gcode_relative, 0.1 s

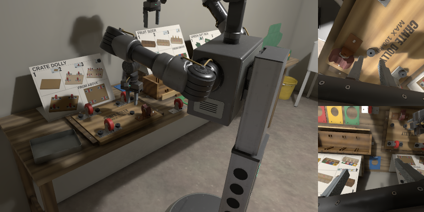R 583 -257 461, 0 0 -100, 0 100 0, 110. L 518 27 101, 0 0 -100, 100 10 0, 36. Base. Camera -216 1004 751, 44 -76 -48, -85 -52 4

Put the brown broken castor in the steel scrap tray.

T2 G91 G1 X-4.9 Y-2.0 Z5.2 A-0.1 B-0.1 C-11.6 S51.9
